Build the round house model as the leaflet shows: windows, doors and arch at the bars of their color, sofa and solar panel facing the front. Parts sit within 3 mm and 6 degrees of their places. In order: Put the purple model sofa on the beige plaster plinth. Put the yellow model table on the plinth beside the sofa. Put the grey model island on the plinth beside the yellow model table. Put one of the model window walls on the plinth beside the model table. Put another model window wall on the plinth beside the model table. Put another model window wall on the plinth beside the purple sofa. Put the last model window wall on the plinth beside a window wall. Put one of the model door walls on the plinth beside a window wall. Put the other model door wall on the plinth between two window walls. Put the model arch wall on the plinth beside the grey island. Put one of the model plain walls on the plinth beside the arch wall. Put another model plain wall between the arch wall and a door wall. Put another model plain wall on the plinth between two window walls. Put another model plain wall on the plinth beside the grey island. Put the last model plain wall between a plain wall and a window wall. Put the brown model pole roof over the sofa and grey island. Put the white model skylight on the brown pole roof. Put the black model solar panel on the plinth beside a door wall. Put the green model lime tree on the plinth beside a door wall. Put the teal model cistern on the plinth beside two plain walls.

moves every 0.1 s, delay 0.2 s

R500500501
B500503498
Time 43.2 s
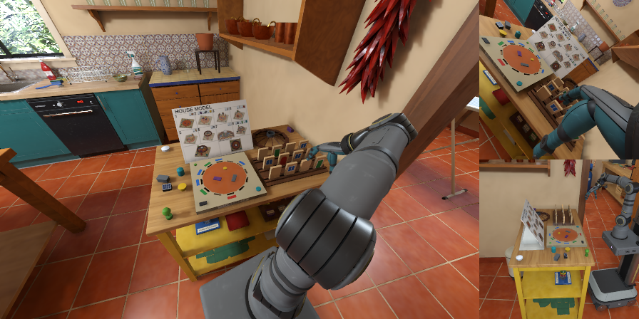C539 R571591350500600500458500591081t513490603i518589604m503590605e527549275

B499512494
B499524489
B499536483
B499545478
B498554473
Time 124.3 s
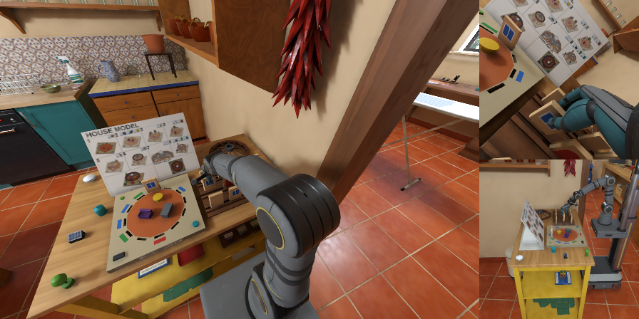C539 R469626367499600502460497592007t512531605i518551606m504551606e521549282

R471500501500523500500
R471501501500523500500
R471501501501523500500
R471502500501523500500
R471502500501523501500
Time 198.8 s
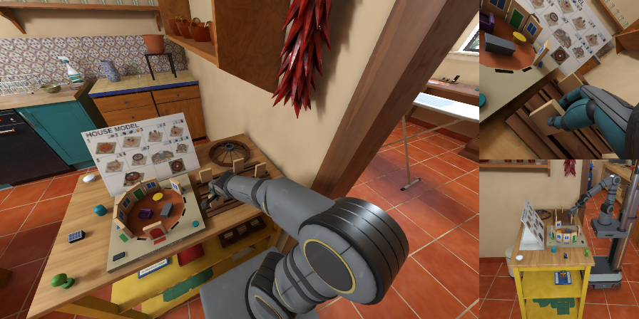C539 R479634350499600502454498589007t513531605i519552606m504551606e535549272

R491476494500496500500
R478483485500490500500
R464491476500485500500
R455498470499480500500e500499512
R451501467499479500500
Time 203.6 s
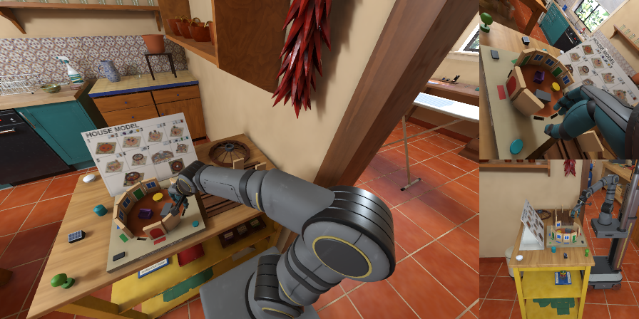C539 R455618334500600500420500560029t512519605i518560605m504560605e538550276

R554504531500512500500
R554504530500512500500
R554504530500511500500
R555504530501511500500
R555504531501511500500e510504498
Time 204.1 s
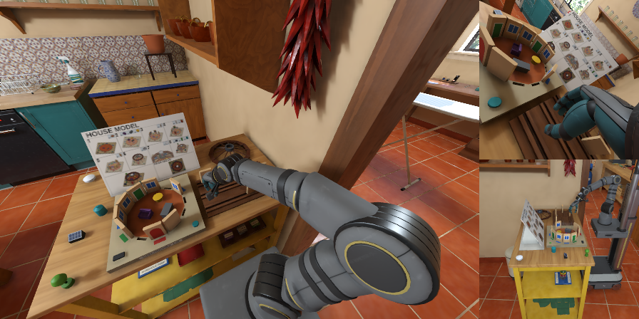C539 R480620348499600501432499573029t512519605i518560605m504560605e548553272

R555504531501511500500
R553504530500511500500
R549503528500511500500
R542503524500509500500
R530502517501507499500
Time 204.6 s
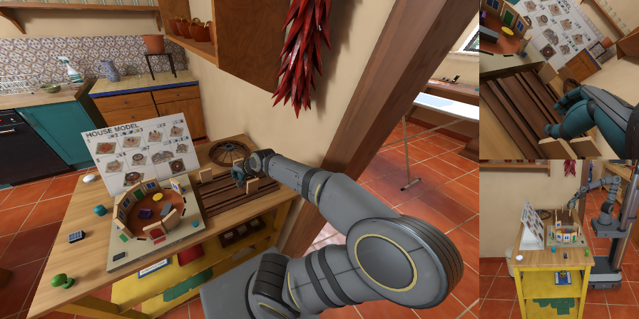C539 R507622362498600502447498585029t512519605i518560605m504560605e552554271

R518501511
R508500505
hold
hold
hold
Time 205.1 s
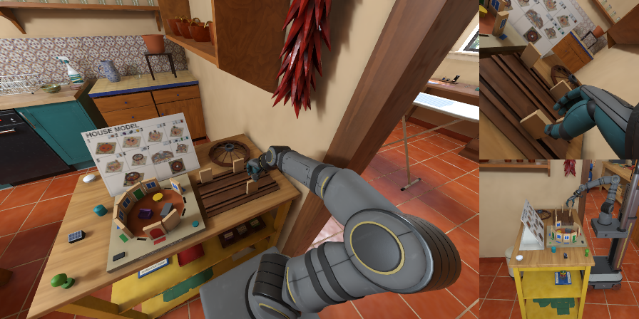C539 R518623368499600502454497589029t512519605i518560605m504560605e552554273

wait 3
R500508500
R500516500
R500524500
R500527500500500501500
R500524500
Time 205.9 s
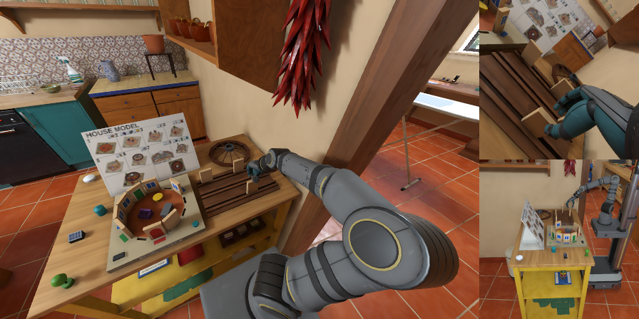C539 R518626368499600502454497589029t512519605i518560605m504560605e552554273

R500517500
R500508501
R500503501
hold
hold
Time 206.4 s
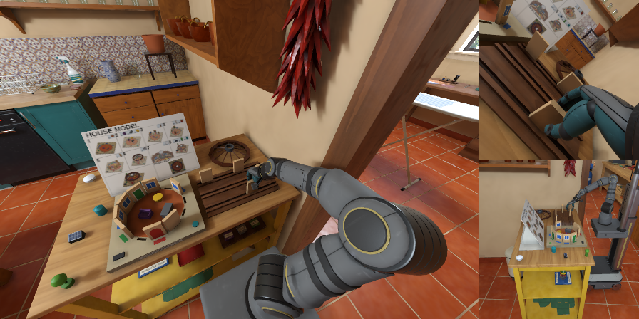C539 R518634368498600503454497589029t512519605i518560605m504560605e552554277

Rt501508500i500496501m500495501
Ri501496500
Rt501508500i501496500
Rt501509499i500496500m500494499
Rt501509499i500496500m500493498
Rt501509499i500496500m500493498
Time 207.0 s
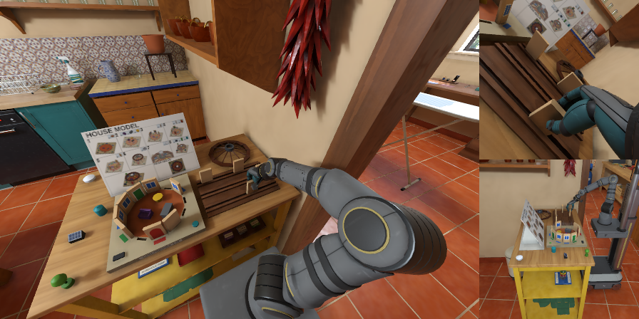C539 R518634368498600503454497589015t514527605i519555605m504554606e552554277

Rt501508499i500495500m500493498
Rt500511497m500493498
Rt500513496m500493497
Rt499513496i499494499
Rt499514496
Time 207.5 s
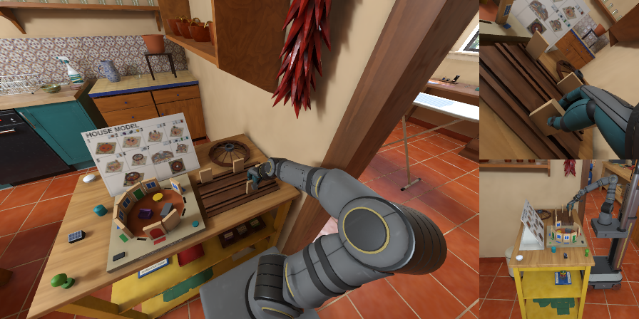C539 R518634368498600503454497589008t514531605i519552606m503551606e552554277

Rt498514495
Ri499494498
R500499501
R500492501
R499483500
R496475498
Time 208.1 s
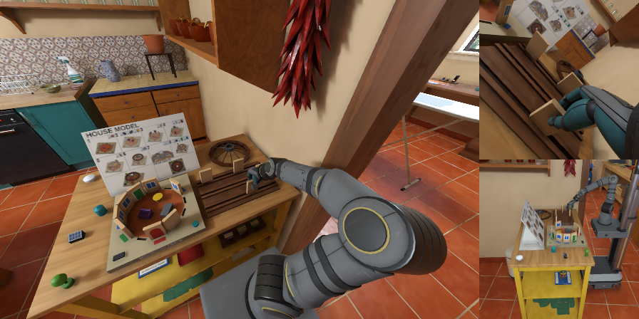C539 R518634368498600503454497589007t513532605i518552606m503551606e552554276

R490471495500501500500
R475473488500504500500
R460478479499506500500e485496480
R450483473499507500500
R447484471500507500500
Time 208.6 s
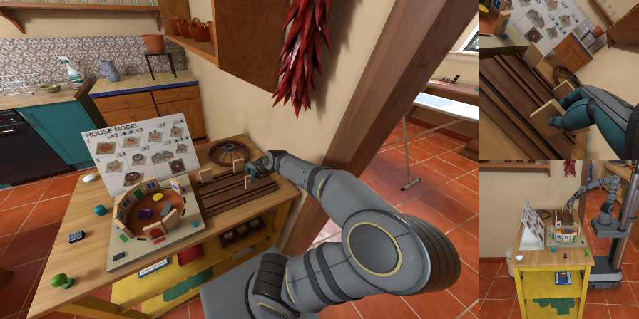C539 R514624366498600503456497590007t513532605i518553606m503551606e550554271

R446484471500507500500
R445484470500508500500
R444484471499508501500
R444484471499508501500
R445484471499507501500
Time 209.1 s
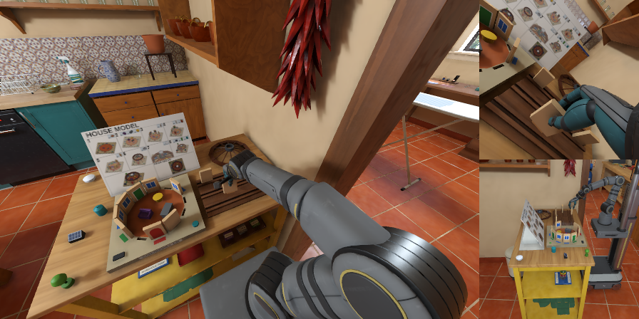C539 R491616353500600503466497594007t513532605i518553606m503551606e543552263

R445484470500507501500
R445484470500507501500
R445484471500508500500
R446484471499508500500
R446484471499508501500
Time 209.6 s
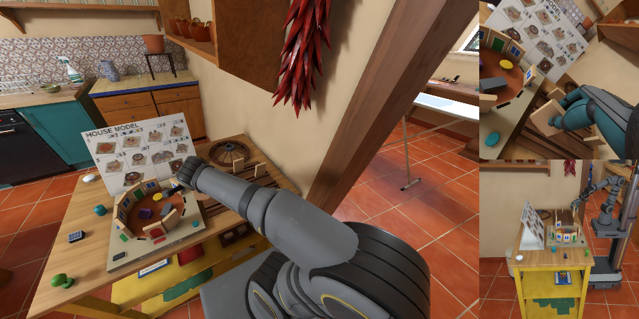C539 R463608338499600503479497598007t513532605i518553606m503551606e532549266

R446484471499507501500
R446484471500507501500
R446484471500508500500
R446484471500508501500
R446486471500508501500
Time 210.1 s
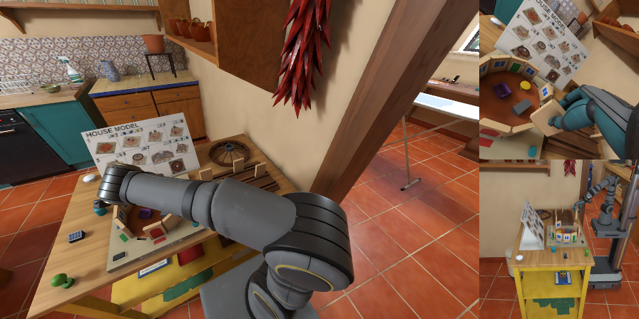C539 R441601326500600502490498599007t513532605i518553606m503551606e521549275

R449492473500507501500
R461514479500505500500
R476538487500503500500
R490555495
R497560499
